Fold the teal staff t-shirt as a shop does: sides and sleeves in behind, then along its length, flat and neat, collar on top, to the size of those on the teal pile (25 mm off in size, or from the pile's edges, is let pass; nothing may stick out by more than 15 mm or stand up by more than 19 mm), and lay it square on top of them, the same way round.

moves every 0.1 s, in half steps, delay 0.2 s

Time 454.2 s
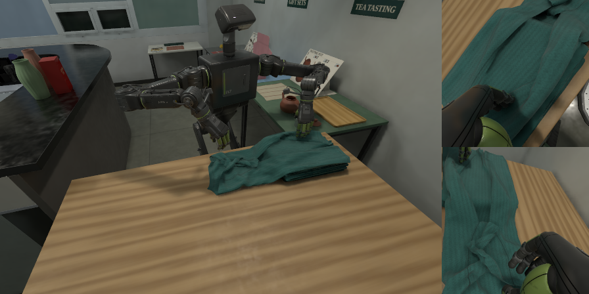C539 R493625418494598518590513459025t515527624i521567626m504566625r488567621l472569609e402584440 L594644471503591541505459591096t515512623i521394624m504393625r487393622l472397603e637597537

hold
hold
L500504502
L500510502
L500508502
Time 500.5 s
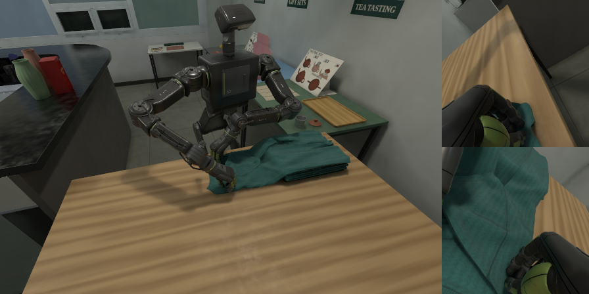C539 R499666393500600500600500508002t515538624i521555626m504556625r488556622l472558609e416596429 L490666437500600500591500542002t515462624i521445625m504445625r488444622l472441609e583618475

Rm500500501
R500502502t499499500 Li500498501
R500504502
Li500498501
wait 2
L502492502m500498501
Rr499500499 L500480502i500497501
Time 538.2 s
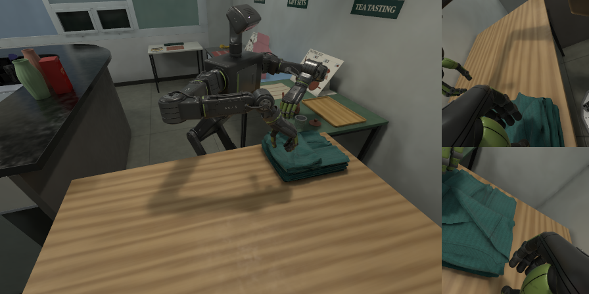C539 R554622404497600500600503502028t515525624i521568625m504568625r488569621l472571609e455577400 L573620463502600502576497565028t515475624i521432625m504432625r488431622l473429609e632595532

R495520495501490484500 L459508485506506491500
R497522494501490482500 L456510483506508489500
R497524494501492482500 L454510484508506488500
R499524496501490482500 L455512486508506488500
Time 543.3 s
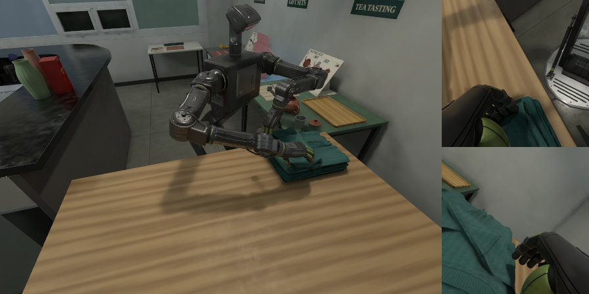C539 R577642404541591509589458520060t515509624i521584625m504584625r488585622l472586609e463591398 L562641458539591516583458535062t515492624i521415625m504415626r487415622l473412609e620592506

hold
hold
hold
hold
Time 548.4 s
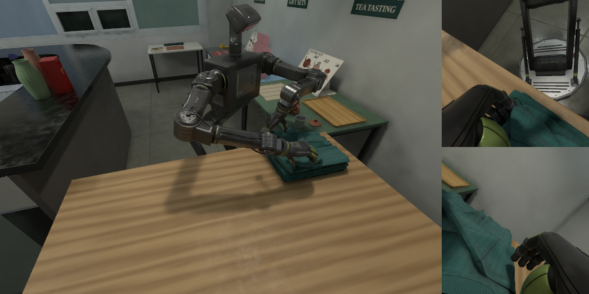C539 R580641405541591509589458520048t515516624i521578625m504578625r488580622l472579609e466591397 L566641454543590502589458485049t515485624i521421625m504421625r487420622l473418609e616593501

R496494503t500504500i500495500m500495500r500495500l500494500 L497496505t500496500i500504500m500504500r500506499l500504500
R494494503t500504500i500495500m500495500r500495500l500495500e498496500 L495496505t500496500i500504500m500504500r500506499l500504500
R494494503t500504500i500495500m500495500r500495500l500495500e498496500 L495496505t500496500i500504500m500505500r500506500l500504500
R494494503t500504500i500495500m500495500r500495500l500495500e496500501 L495496505t500496500i500504500r500505500l500504500
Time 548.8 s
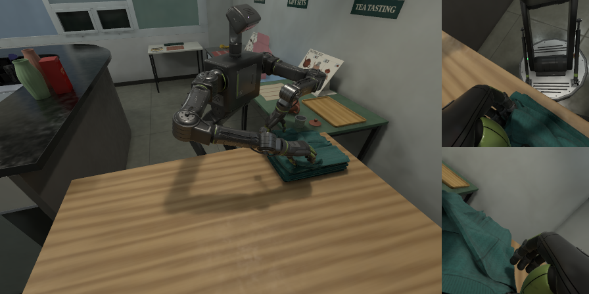C539 R579641405541591509589458520036t515520625i521572625m504572625r488573622l472571609e465590397 L565640454543590502589458484039t515481624i521427625m504426625r488427621l473423609e615593501

R494498501t499505500i500495500m500495500r500495500l500495500e496502501 L494498503t500496500i500504500m500504500r500505500l500505500e500492498
R494500501t499505500i500495500m500495500r500495500l500495500e496502501 L494498503t499496500i500504500m500505500r500505500l500505500e497494496
R494500501t500505500i500495500m500495500r500495500l500495500e496502501 L494500503t499496500i500504500r500505500l500505500e498502498
R494500503t500505500i500495500m500495500r500495500l500495500 L495502505t500496500i500504500m500505500r500505500l500505500e495502495
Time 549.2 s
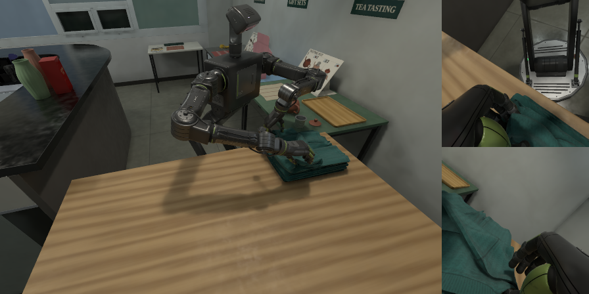C539 R578641405541591509589458520025t515526625i521566625m504565625r488567622l472565609e464590397 L564640454543590502589458485029t515476624i521432625m504432625r488434621l473429609e615592500

R496500503t500505500i500495500m500494500r500495500l500495500 L495502505t500496500i500504500m500505500r500505500l500505500
R494500501t500505500i500495500m500494500r500495500l500495500 L494500503t500496500i500504500m500505500r500505500l500505500
R494500501t500505500i500495500m500494500r500495500l501495500 L494500503t500496500i500504500m500505500r500505500l500505500
R494500503t500505500i500494500m500494500r500495500l501495500 L494502503t500496500i500504500m500505500r500505500l500505500
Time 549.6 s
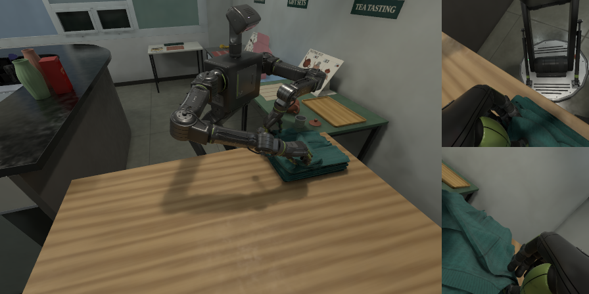C539 R576641404541591509589458520012t515532625i521559626m504558626r488561622l472558609e463590398 L563641455543590502589458484019t515471624i521437625m504438625r488440622l472435609e615592500

R496500503t500506500i500494500m500494500r500495500l500495500 Lt500495500i500505500m500505500r500505500l500505500
Rt500506500i500494500m500494500r500495500l500495500 L499500504t500495500i500505500m500505500r500505500l500505500
Rt500507499i500493499m500493499r500495500l500495500 L499498504t500495500i500505500m500505500r500505500l500505500
Rt500509499i500492498r500495500 Lt500495500i500505500m500505500r500505500l500506500
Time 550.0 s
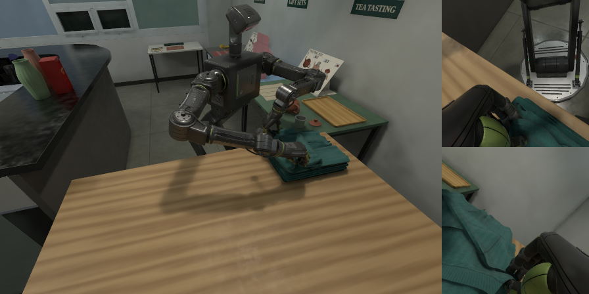C539 R576642404541591509589458520003t515536625i521554626m504552627r488554622l472552609e462591398 L562641455543590502589458484008t515466625i521442625m504444625r487446622l472441609e614592500

Rt501511497m501496498r500494500 Lt500494500i500505500m500505500r500505500l500506500
Rt502519494i499490496m501493496 Lt500493500i500506500m500506500l500506500
Rt503527490i498486495m501490495 Lt500492499i500507499m500506499
Rt503527490 Lt500493498i500506498m500503498
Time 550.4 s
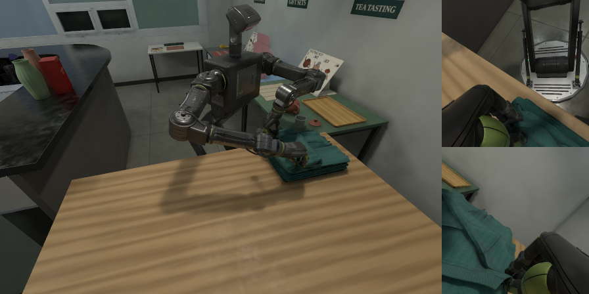C539 R576642404541591509589458520001t515536626i522552626m504552627r488548622l472549609e462591398 L562641455543590502589458484003t515465626i521445627m504448627r487452622l472449610e614592500

Lt501484495i499509497m501505497
Lt502476492i499511496m501507497
Lt503471489i499513495m501508496
hold
Lt502471489m500508496
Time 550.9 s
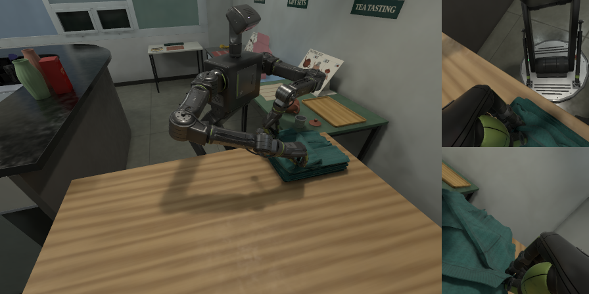C539 R576642404541591509589458520001t514536626i521552626m502552628r488547622l472549609e462591398 L562641455543590502589458484001t515465626i522449626m504450626r487452622l472451609e614592500

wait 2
Lm501509496
hold
R500490502 L501492504500498502500
R503478504500502502500 L503478504499494504500
R507466505499502504500 L507468505497490505500t502470489
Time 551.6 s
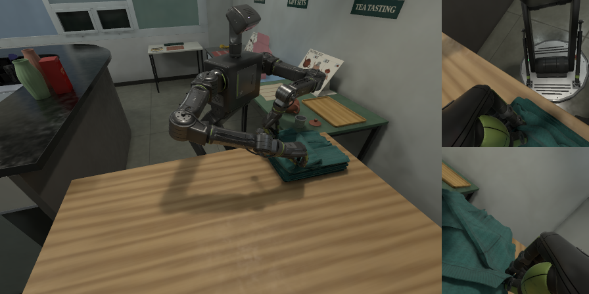C539 R576642404541591509589458520001t514536626i521552626m502552628r488547622l472549609e462590398 L562641455543590502589458485001t515465626i522449626m503450627r487453622l472451609e614592500

R510462508499500504500 L509464506497490505500
R512460508499500504500 L512462508497488507500
R514460508499502506500e518462497 L514458510497486509500i497514494e508492509
R519456507497502509500e526458495 L518458509498486511500e523484524
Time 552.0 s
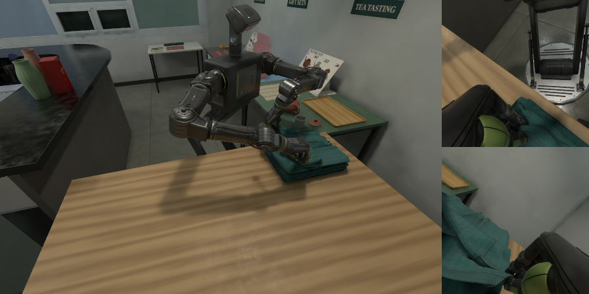C539 R577635405539592508590460519001t514536626i521552626m502552628r488547622l472549609e464585397 L563635456539592504592461492001t515465626i523448626m503450627r487453622l472451609e617590503

R524454508497502509500e530464497 L522458510496486511500e523484528
R528456511497502509500e534466498 L529458513494484511500
R535458512497502509500e542466499 L535458516492482512500
R541458513498502511500e553464501 L541460515492482514500
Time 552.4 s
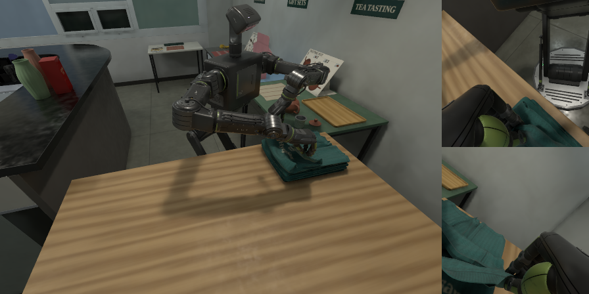C539 R581626406533594507592466518001t514536626i521552626m502552628r488547622l472549609e470576397 L567626457531595505595469503000t514464626i520447626m503450627r487453622l472451609e623587510

R545464514498502513500e562462503 L548464516495482515500
R537476512497502509500 L537476514496486513500
R518486507 L518488507
R501494504500500500500 L501498504500498500500
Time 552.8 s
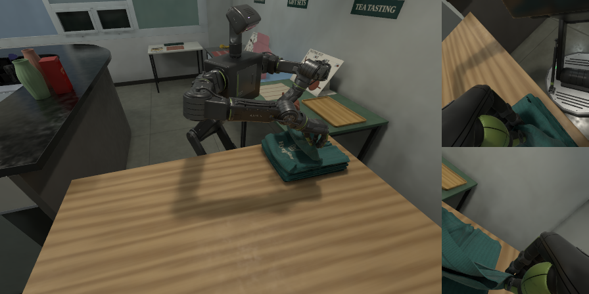C539 R590619408525597505595474518001t514536626i521552626m502552628r488547622l472549609e481569397 L576618460520598504596479518000t514463626i520446627m503449627r487453622l472451609e628587520

hold
R498498500
hold
hold
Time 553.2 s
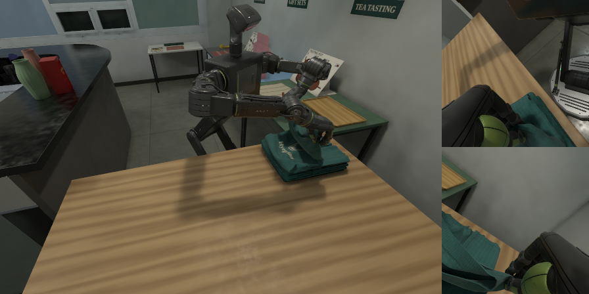C539 R591618408525597504595475518001t514536626i521552626m502552628r488547622l472549609e482569397 L577617460519598504596480519000t514463626i520446627m503449627r487453622l472451609e629587521

hold
R499498504
hold
hold
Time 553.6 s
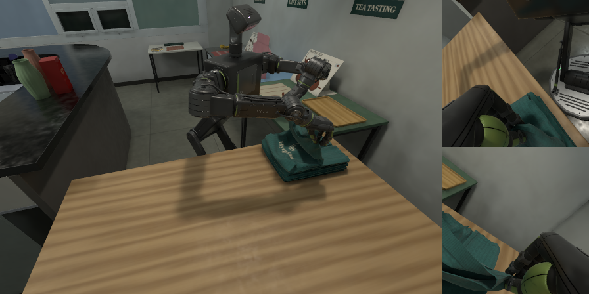C539 R591618408525597504595475518001t514536626i521552626m502552628r488547622l472549609e482569397 L577617460519598504596480519000t514463626i520446627m503449627r487453622l472451609e629587521

hold
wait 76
R524488508499502508500 L524490510497490507500
R549480514497504517500 L550482516497482515500
R565482521497504519500 L565482521495478517500
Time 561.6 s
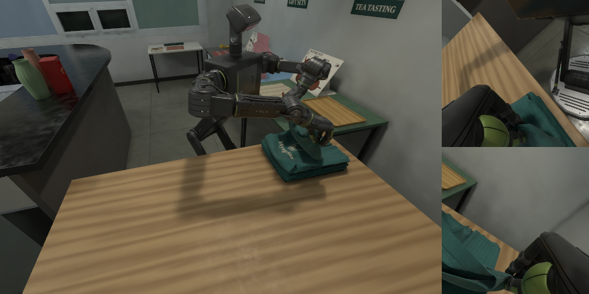C539 R593617408523597504596477517000t514536626i521552626m502552628r488547622l472549609e484568398 L579617461517598504596482522000t514463626i520446627m503449627r487453622l472451609e630588523

R565488521497504519500 L565488523495478517500
R558498518497506517500 L559498522493480518500
R556506516497508515500e581486530 L556508518493482516500
R556516516498508513500e581492534 L556516516493482516500
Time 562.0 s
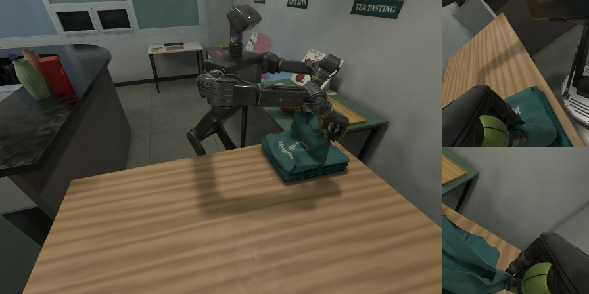C539 R606615412508600502599491514000t515536626i521552626m502552628r488547622l472549609e503563402 L593615465503600501592497538000t514463626i520446627m503449627r487453622l472451609e634592537

R555520514498508513500e577504535 L554520517493484516500
R551526513498508513500 L550524517494484513500
R547526514498508513500 L547526514494484511500
R541532513498510513500i499486494 L541532513492486512500
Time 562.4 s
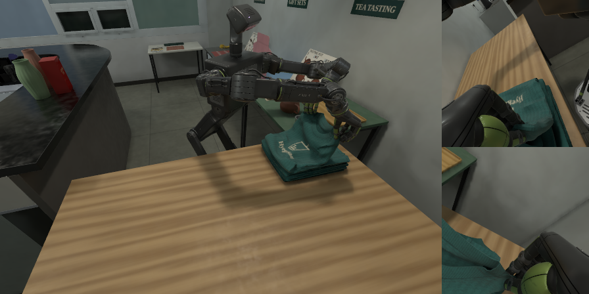C539 R618620415498600500600502508000t515537626i521552626m502552628r488547622l472549609e520563410 L605619468492600496586509550000t514463626i520446627m503449627r487453622l472451609e635597550

R536534510498508513500 L537536512492488510500
R532536508499506508500 L532538510493490507500
R528536509499504506500 L528536509495492507500
R523536506 L523534506495494507500e496514521
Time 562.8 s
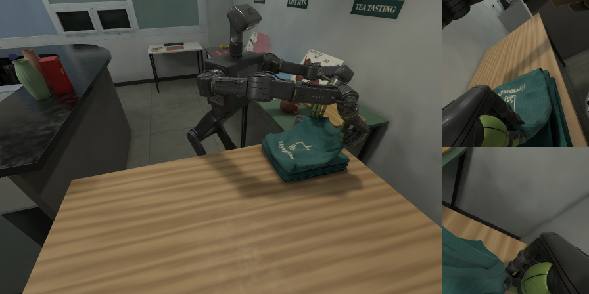C539 R627628417489599500599511502000t515539625i524551626m503549626r488547622l472549609e533568418 L614627471485598489580519557000t514463626i520446627m503449627r487453622l472451609e634603559

R519532505 L519532507495494507500e497510517
R509518504500500500500 L509518504
L500504502
hold
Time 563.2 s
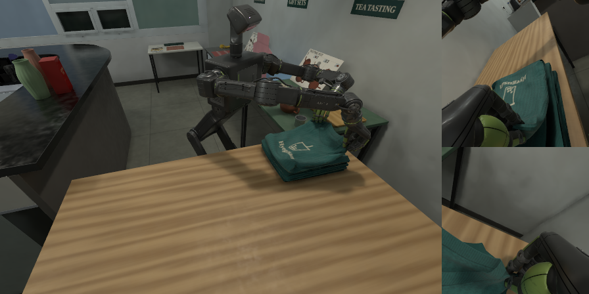C539 R632635419486599500599514501000t515539625i524551626m503549626r488547622l472549609e539574423 L618634472481597485577524559000t514463626i520446627m503449627r487452622l472451609e633605563

hold
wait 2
R496498499 L498498498
R493498497 L495496497
hold
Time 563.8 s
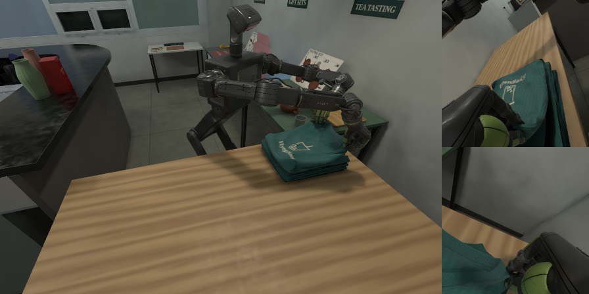C539 R632635418487599500599513501000t515539625i524551626m503549626r488547622l472549609e539574423 L618634472481597485577524559000t514463626i520446627m503449627r487453622l472451609e633605562

hold
hold
hold
R498502502 L500502502
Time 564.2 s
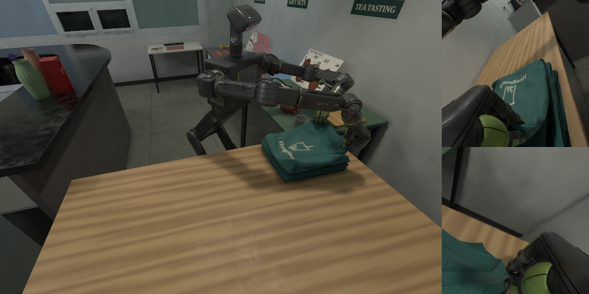C539 R632635418487599500599513501000t515539625i524551626m503549626r488547622l472549609e539574422 L618634471481597485577524559000t514463626i520446627m503449627r487453622l472451609e633605562

R502506502 L503508504498500502500
R505512503 L505514503
R507518503 L509518504496498503500
R509520504 L509520504496498503500
R509520504 L509518506497498505500
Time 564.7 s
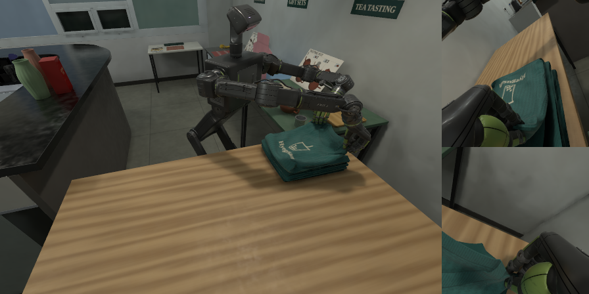C539 R633637418487599500599513501000t515539625i524551626m503549626r488547622l472549609e541577424 L619637472480597484576526559000t514463626i520446627m503449627r487452622l472451609e632607563

R505514503 L507514505
R500510502 L504508501
L500502500500500500500
L496500501
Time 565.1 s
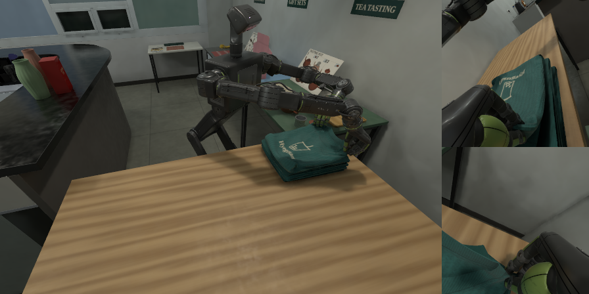C539 R635641419486599500599514501000t515539625i524551626m503549626r488547622l472549609e543581427 L621641473477596482575529560000t514463626i520446627m503449627r487452622l472451609e632609564

hold
hold
hold
hold
hold
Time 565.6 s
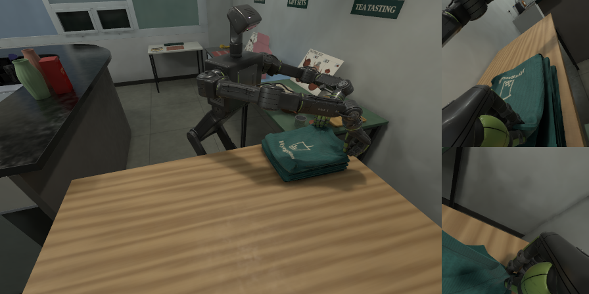C539 R635642419487599500599513501000t515539625i524551626m503549626r488547622l472549609e543581427 L621641473477596482575529560000t514463626i520446627m503449627r487452622l472451609e631609564

hold
hold
R498498500
hold
R496498501500500502500
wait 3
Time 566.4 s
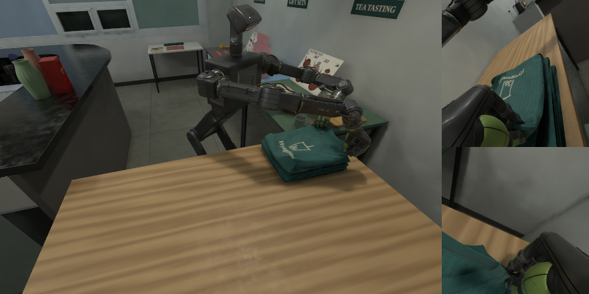C539 R635642419486599500599514501000t515539625i524551626m503549626r488547622l472549609e544581428 L621641473477596482575529560000t514463626i520446627m503449627r487452622l472451609e631609564

hold
R498496500500500498500 L500496502
R500496502t501518493i497491497m501497497r499504500l499504501 L503496504498500500500t503478492i500511496m502505496r500497500l499497500
R502496502499500496500t500501498i498504500m501510499r498517502l498514502e502512502 L505496503t502496498i501496500m501490500r499486501l498487501
R502496502t500484500i498518500m500518500r499527502l498523501e505516503 L505496503t501513498i501483499m501481498r499477501l499479501
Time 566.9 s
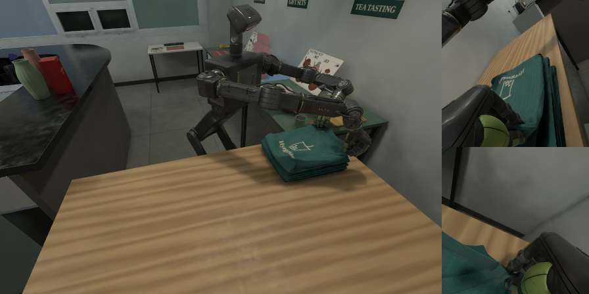C539 R636642419486599500599514501000t515539625i524552626m503550626r488548622l472549609e544581428 L622641473477595481575530559001t514463626i520446627m503449627r487452622l472450609e631609565

R502498500t500479500i498518499m501519500r500518500l501519500e505516505 L503496504500500502500t501519499i500485499m500480499r500475501l501479500
R502498502501500496500t500481500i498519498m501513499r502508498 L503496504t500519499i500483498m500485498r501486499
R502496500t500491499m501509499r501505498l502507499 L503496504t500509499i500492499m500493499l502492499
R502496500t500498500i500505500m500505500l501505499 L501496504498500500500t500503500m500498500l501496499
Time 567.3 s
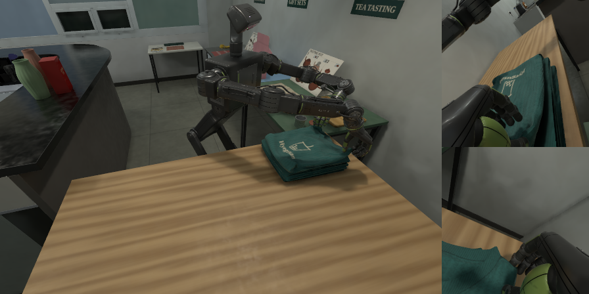C539 R638641419489599500599511501033t515521625i521570626m504569625r487570622l472572610e544584428 L624641474476595481575531559035t515478624i521430625m504427626r487426623l472427610e631608565

R503496504500500498500 L503494504
R500496502499500496500e502512502 L503494504e502500498
R500496500499500496500e500514502 L505496503500500502500t500499500e502504498
R500498500e508512509 L503496504
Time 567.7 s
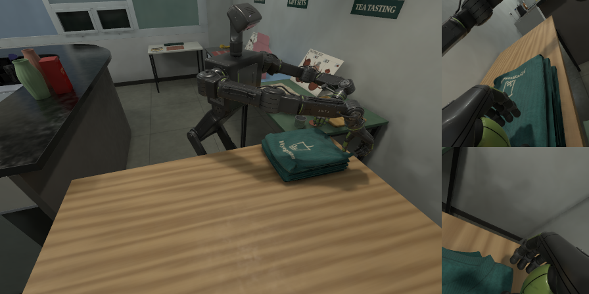C539 R639641419491600500600509501041t515519625i521575626m504574625r488575622l473577610e545585428 L625640475476595480574532559041t515481624i521426625m504425626r487425622l473423609e631608566

R502494502499500496500 L503496504
R502494502 L503494504498500500500
hold
hold
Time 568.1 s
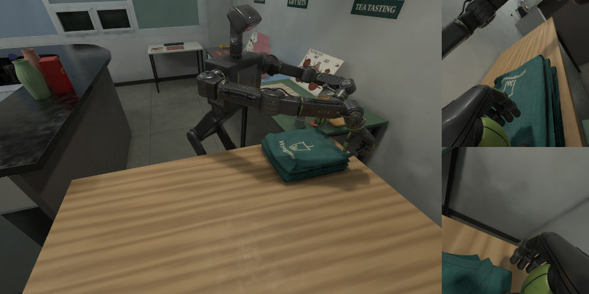C539 R640641419493600500600507501040t515519625i521575626m504574625r488575622l473577610e545586429 L626640476474595480574533559040t515481624i521426625m504425626r487425622l473423609e631608566

L498498500
R496498501
hold
R494494501 L496496501
R488480500500502498500 L496488503502498498500
R482462499 L496478503502494498500
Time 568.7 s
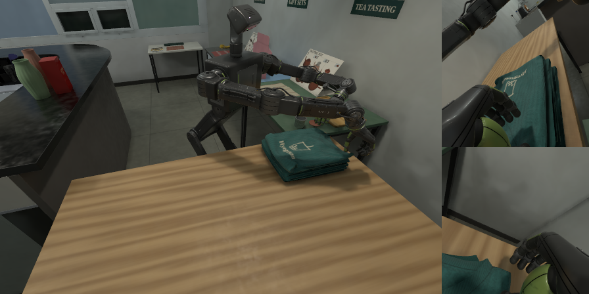C539 R640641419493600500600507501040t515519625i521575626m504574625r488575622l473577610e545586429 L626640476474594480574533559040t515481624i521426625m504425626r487425622l473423609e631608566

R475452498 L494472503502492498500
R471446497502500498500 L492470503503494495500
R467444496502502498500 L495468505503494495500
R465442496 L495466505503492495500
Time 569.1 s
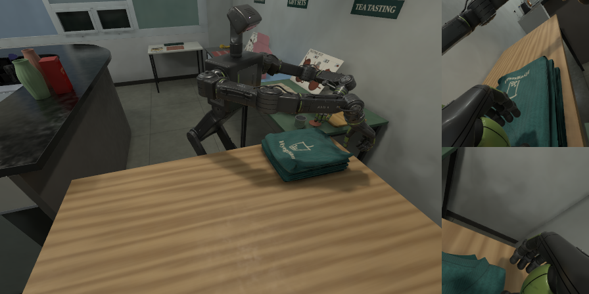C539 R636631419494600500600506500040t515519625i521575626m504574625r488575622l473577610e539580422 L626635477477595480572530563040t515481624i521426625m504425626r487425622l473423609e632606568

R461442497500502500500 L493464505505490495500
R455440496500504500500e461460473 L493460505505490495500
R448440493502504502500e455460474 L493460505503488495500
R444440492e455464476 L491460506503488495500
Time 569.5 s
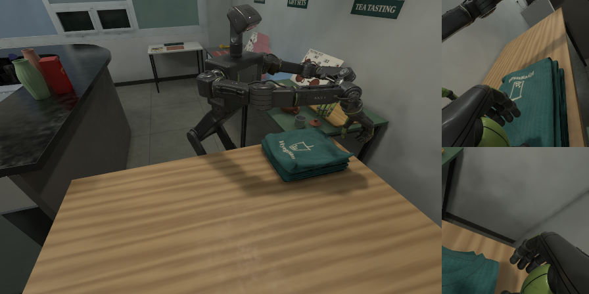C539 R628619418495600500600505498040t515519625i521575626m504574625r488575622l473577610e530572415 L625627478482597482568525568040t515481624i521426625m504425626r487425622l473423609e632602570

R440440493504504501500e453468476 L487460506506488497500
R437438491505506503500e451468478 L485458505506486497500
R433440490505504503500e447472479 L480458504505486495500
R429440490505504503500e446472481 L478458504505486495500
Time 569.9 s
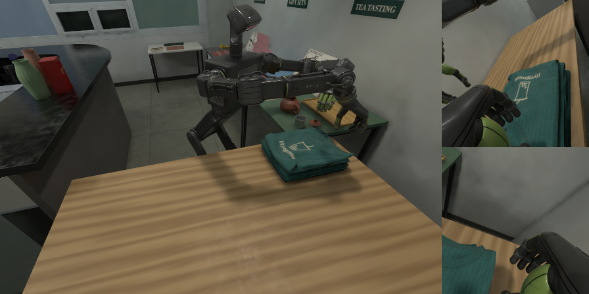C539 R616606416493600502600507495040t515519625i521575626m504574625r488575622l473577610e519564409 L623619479487598484562521576040t515481624i521426625m504425626r487425622l473423609e632598573

R427440489505506503500e444474484 L478458504505484495500
R431442490505504503500e449478487 L478458504504484497500
R457466496e470488493 L484474503
R486488499 L494492501502498500500
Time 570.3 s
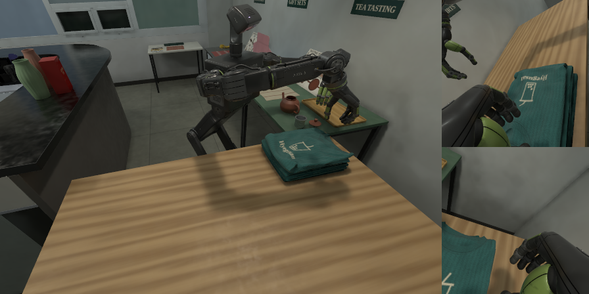C539 R600594414492599506599509491040t515519625i521575626m504574625r488575622l473577610e506558405 L619610480491599486553516583040t515481624i521426625m504425626r487425622l473423609e633593574

hold
hold
L496498501
L494496501
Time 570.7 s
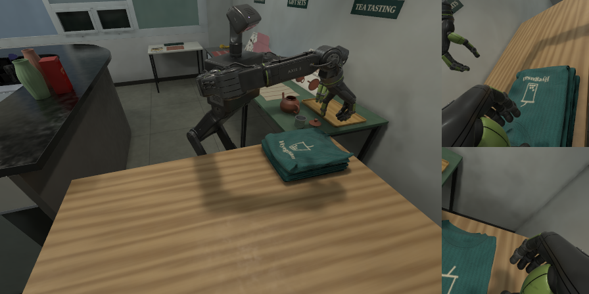C539 R599592413491599506599510492040t515519625i521575626m504574625r488575622l473577610e505558405 L619609480491599487552515584040t515481624i521426625m504425626r487425622l473423609e633592574

R494496503
hold
R496498501500502500500
hold
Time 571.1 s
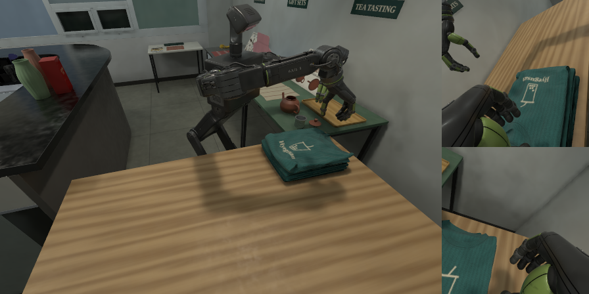C539 R599592414491599506599510492040t515519625i521575626m504574625r488575622l473577610e505557405 L619609480491599487552515584040t515481624i521426625m504425626r487425622l473423609e633592574

hold
R467474496502502500500 L486480500502494498500
R437450491504504501500 L478462502503486495500
R423440491504504501500 L472456501505484495500
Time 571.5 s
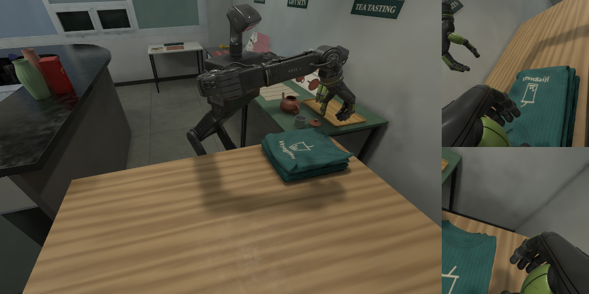C539 R597591413491599507599510490040t515519625i521575626m504574625r488575622l473577609e502557404 L618608480492599487551515585040t515481624i521426625m504425626r487425622l473423609e633592574

R426442493505504503500 L474458501506486497500
R430444492505504503500 L476458502506486499500
R433448492505506503500e452482503 L480460502506486497500
R434450494505506503500e452482505 L480462502506488497500
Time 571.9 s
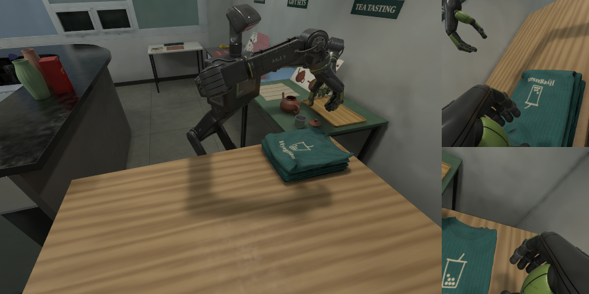C539 R581578411490599510598512487040t515519625i521575626m504574625r488575622l473577610e491553403 L613598480496599491541510591040t515481624i521426625m504425626r487425622l473423609e634587572

R432452496505504503500 L480462500506488499500
R434454496505504503500 L480462500506488499500e503472483
R436456495 L480464500504490497500e501468482
R440460496502504502500 L482466501504490497500
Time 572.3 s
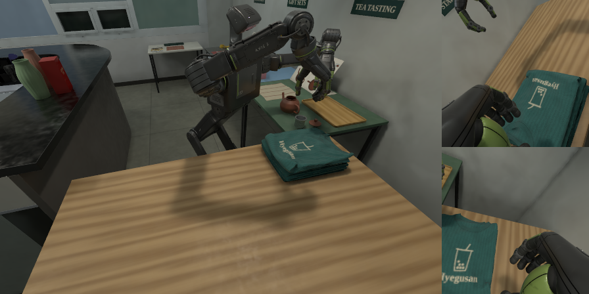C539 R566568410488598514598514483040t515519625i521575626m504574625r488575622l473577609e480550403 L609590480498600495533505594040t515481624i521426625m504425626r487425622l473423609e635581568

R445462498505504503500 L482470501504490499500
R449464499505502503500 L484470499504492499500
R453468498502502502500 L486474500504492499500
R457472498502504502500 L486476500504492499500
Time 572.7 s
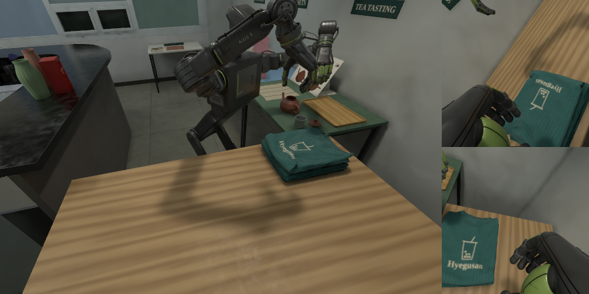C539 R554559409487598517597516481040t515519625i521575626m504574625r488575622l473577609e473549404 L605584480499600498526502597040t515481624i521426625m504425626r487425622l473423609e635576564

R463476498 L488480500502494500500
R478486500 L492486501
hold
L500498502
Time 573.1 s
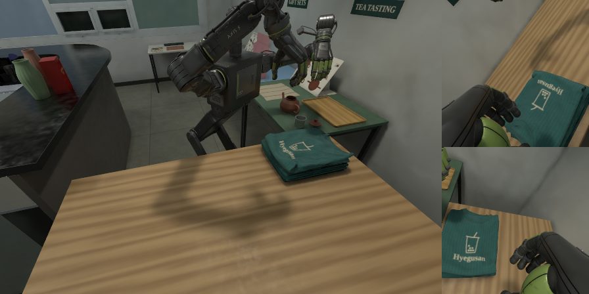C539 R547555408487597518597517480040t515519625i521575626m504574625r488575622l473577609e469549405 L603580480500600500522500598040t515481624i521426625m504425626r487425622l473423609e635573561

hold
R498498502
hold
R498498502
